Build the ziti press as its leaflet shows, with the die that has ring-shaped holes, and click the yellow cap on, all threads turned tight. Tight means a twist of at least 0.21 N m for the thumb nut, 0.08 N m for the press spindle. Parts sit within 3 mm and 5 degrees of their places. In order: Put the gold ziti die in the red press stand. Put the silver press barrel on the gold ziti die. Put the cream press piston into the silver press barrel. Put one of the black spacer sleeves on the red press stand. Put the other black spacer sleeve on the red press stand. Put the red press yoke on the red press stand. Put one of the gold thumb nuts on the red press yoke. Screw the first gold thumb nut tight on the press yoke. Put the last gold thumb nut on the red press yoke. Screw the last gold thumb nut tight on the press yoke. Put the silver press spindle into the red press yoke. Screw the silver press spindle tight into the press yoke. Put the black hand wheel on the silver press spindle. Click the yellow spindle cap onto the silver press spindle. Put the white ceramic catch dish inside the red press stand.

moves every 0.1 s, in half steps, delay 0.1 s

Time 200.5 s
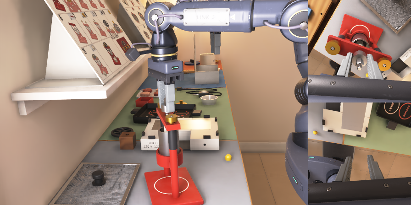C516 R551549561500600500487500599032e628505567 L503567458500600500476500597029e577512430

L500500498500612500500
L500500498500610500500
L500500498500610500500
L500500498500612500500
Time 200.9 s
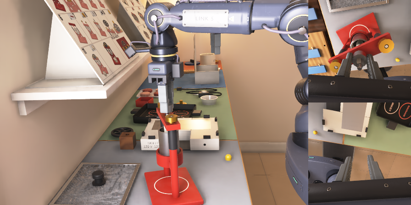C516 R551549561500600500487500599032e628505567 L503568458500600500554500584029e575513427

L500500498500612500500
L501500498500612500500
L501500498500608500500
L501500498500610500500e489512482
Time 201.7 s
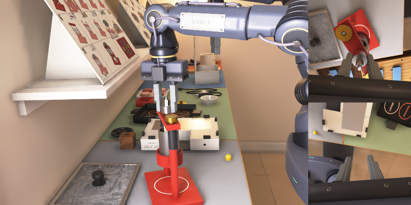C516 R551549561500600500487500599032e628505567 L503568458500600500582500442029e572517421

L502500500500612500500
L501500498500608500500
L501500498500610500500
L501500498500610500500
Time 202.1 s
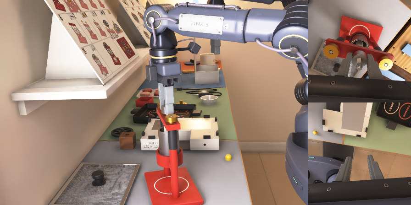C516 R551549561500600500487500599032e628505567 L503569458500600500513500401029e571519418

L501500498500582500500
L501498498500540500500
hold
hold
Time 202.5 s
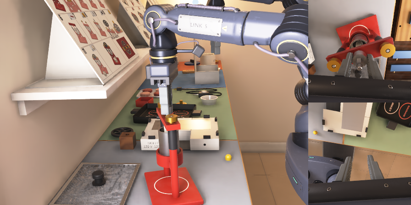C516 R551549561500600500487500599032e628505567 L503569458500600500476500403029e570520417

L501498498500498500510
hold
hold
hold
L504498501500490500500
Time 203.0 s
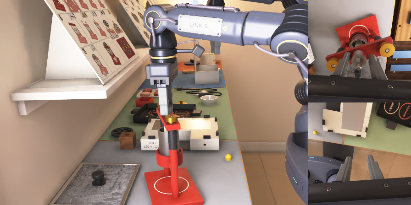C516 R551549561500600500487500599032e628505567 L503569457500600500476500403039e570520417

L502498501500450500500
L502498500500412500500
L502498500500392500500
L504498499500390500500
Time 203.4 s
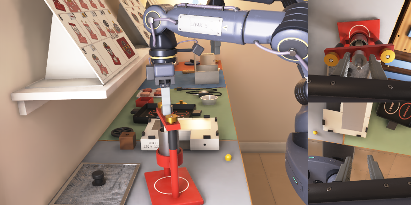C516 R551549561500600500487500599032e628505567 L503569457500600500519500402039e571518419

L502500500500388500500
L502500500500390500500
L502498501500390500500e504496509
L504498499500390500500
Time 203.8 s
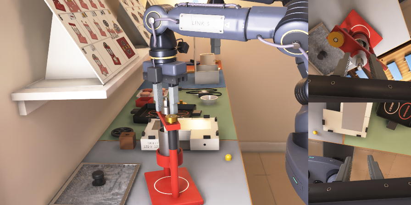C516 R551549561500600500487500599032e628505567 L503569457500600500585500447039e573517421

L502498500500390500500
L502498500500390500500
L502498500500390500500
L502498500500390500500
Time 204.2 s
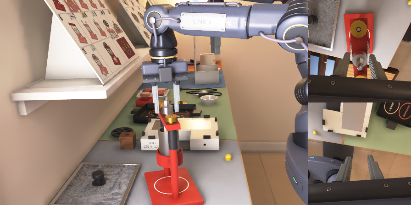C516 R551549561500600500487500599032e628505567 L503569457500600500597500525039e574515424

L502498500500390500500
L502500500500388500500
L502500500500388500500
L502498500500388500500
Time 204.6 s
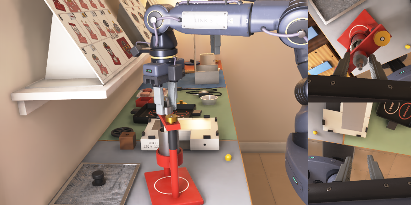C516 R551549561500600500487500599032e628505567 L503569458500600500549500587039e576513427

L502498500500390500500
L504498499500390500500
L504500499500388500500
L502498500500390500500
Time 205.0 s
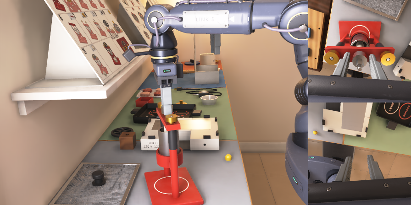C516 R551549561500600500487500599032e628505567 L503569458500600500471500596039e577512431

L502498500500390500500
L502498500500388500500
L502500500500388500500
L501500498500390502500
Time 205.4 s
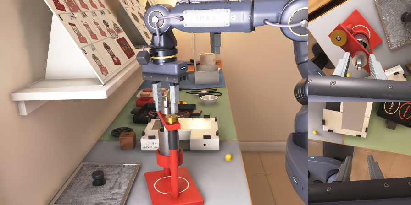C516 R551549561500600500487500599032e628505567 L503569458500600500410500544039e578511434

L501498498500390502500
L504498499500388500500
L502498500500390500500e501498512
L502498500500390500500
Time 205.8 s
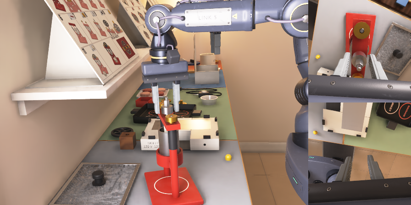C516 R551549561500600500487500599032e628505567 L503569457500600500406500465039e579510437

L502498500500390502500
L502500500500400500500
L502498500500440500500
L502498500500478500500
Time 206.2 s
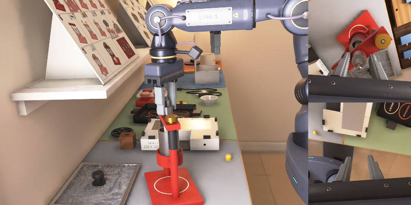C516 R551549561500600500487500599032e628505567 L503569457500600500454500411039e580510440

hold
hold
L503500497500500500485
hold
hold
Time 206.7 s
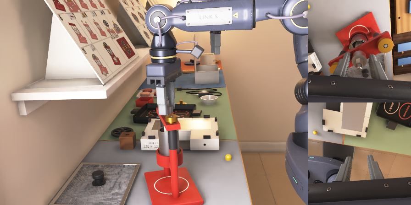C516 R551549561500600500487500599032e628505567 L503569457500600500458500409039e580510440

L502498500
hold
hold
L501498498500510500500
L501498498500550500500
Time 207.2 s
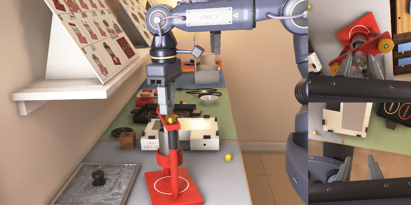C516 R551549561500600500487500599032e628505567 L503569458500600500457500410029e580510440

L501500498500588502500
L501500498500604502500
L501500498500608500500
L501500498500606500500
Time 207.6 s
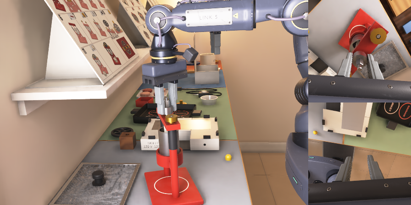C516 R551549561500600500487500599032e628505567 L503569458500600500412500452029e579510437

L501500498500608500500
L501500498500610500500
L502500500500610500500
L502500500500608500500
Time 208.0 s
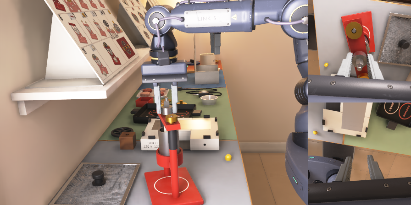C516 R551549561500600500487500599032e628505567 L503569458500600500404500529029e578511433

L502500500500608500500
L501500498500608500500
L501500498500608502500
L501500498500608502500
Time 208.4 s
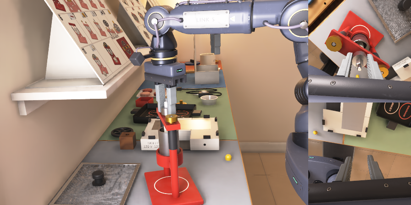C516 R551549561500600500487500599032e628505567 L503569458500600500454500589029e577512430

L501500498500610500500
L501500498500608500500
L501500498500608500500
L503500497500606500500
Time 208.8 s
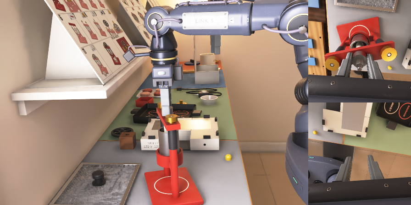C516 R551549561500600500487500599032e628505567 L503570458500600500532500595029e575513427

L503500497500606500500
L503500497500608500500
L501500498500606500500
L501500498500582500500
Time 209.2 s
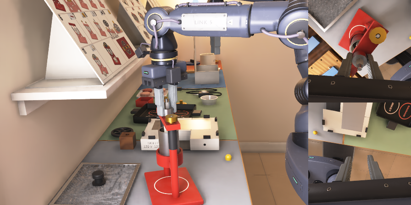C516 R551549561500600500487500599032e628505567 L503570458500600500589500545029e574515424

L501500498500560500500
L501498498500548500500
L501498498500548500500
L501498498500546500500
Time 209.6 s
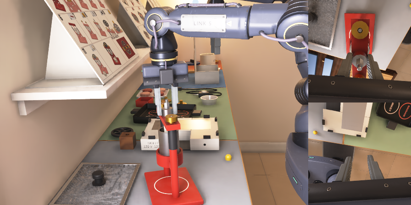C516 R551549561500600500487500599032e628505567 L503570458500600500600500501029e574515423

L501498498500548500500
L501498498500548500500e493508489
L501498498500544500500
L501498498500534500500
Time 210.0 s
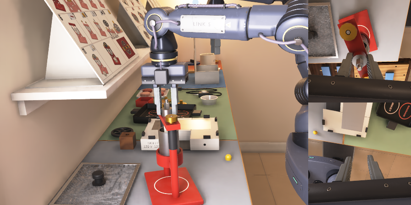C516 R551549561500600500487500599032e628505567 L503570458500600500594500467029e572517421

L501498498500522500500
L502498500500500500500
hold
hold
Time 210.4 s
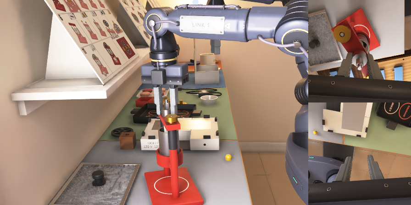C516 R551549561500600500487500599032e628505567 L503570457500600500591500458029e572517421

hold
hold
L502498500500498500510
hold
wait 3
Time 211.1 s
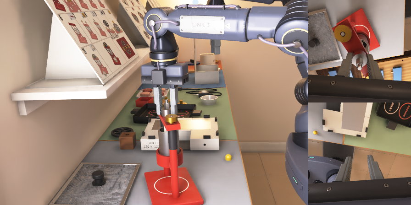C516 R551549561500600500487500599032e628505567 L503570457500600500591500459039e572517421

hold
hold
L504500499500474500500
L502500500500432500500
L502498500500404500500
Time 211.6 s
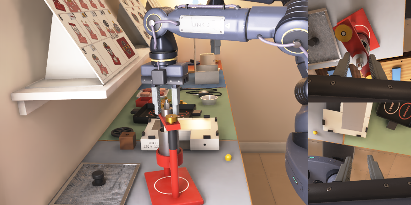C516 R551549561500600500487500599032e628505567 L503570457500600500596500472039e573516422

L502498500500396500500
L504498499500424500500
L502498500500462500500
hold
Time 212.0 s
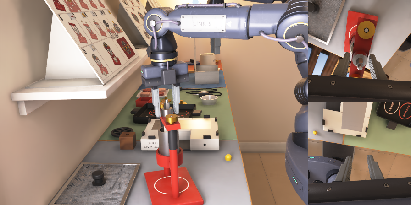C516 R551549561500600500487500599032e628505567 L503570457500600500595500532039e574515424

L502500500
R502498500500500500540
R489510499500500502540 L502484500
R468528496500500506540 L502460500
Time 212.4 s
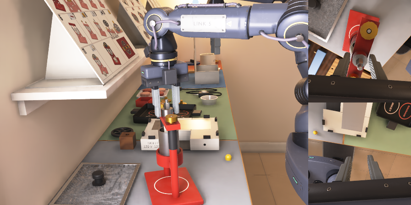C516 R551549561500600500487500599034e628505567 L503570457501600500594499534039e574515424

R445548495499500511540 L503442497500498500500
R426564494497500513540 L505434495
R414570495498500517540 L510446481500492500500
R408574494497500519500 L515466461500482500500
